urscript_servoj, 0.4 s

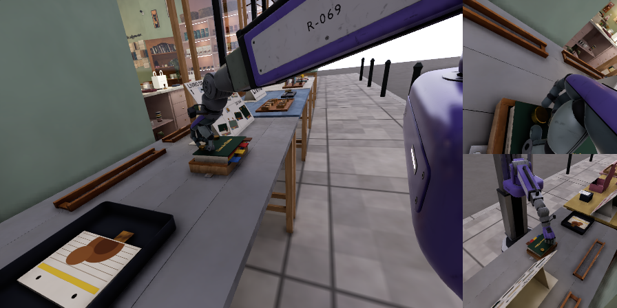R joints 16 75 44 2 -39 -4, 645 -151 861, -2 0 -100, 97 -23 -2, 15, tips 17 24 104, 17 72 106, 6 36 86, -9 32 78, -18 32 70. Torso joints 700. Base. Camera 176 306 1107, 57 -73 -39, -81 -57 -12
servoj([0.2800, 1.3077, 0.044, 0.0327, -0.6778, -0.0655])
rq_move(214)
set_thumb([0.017, 0.024, 0.104])
set_index([0.017, 0.072, 0.106])
set_middle([0.006, 0.036, 0.086])
set_ring([-0.009, 0.032, 0.078])
set_little([-0.018, 0.032, 0.070])
set_torso([0.700])
set_base([0.000, 0.000, 0.0000])

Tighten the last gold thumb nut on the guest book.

servoj([0.4115, 1.3309, 0.097, 0.6199, -1.0340, -1.2337])
set_thumb([0.017, 0.023, 0.104])
set_index([0.017, 0.071, 0.106])
set_middle([0.006, 0.037, 0.086])
set_little([-0.018, 0.033, 0.071])
set_base([0.000, 0.000, -0.0001])
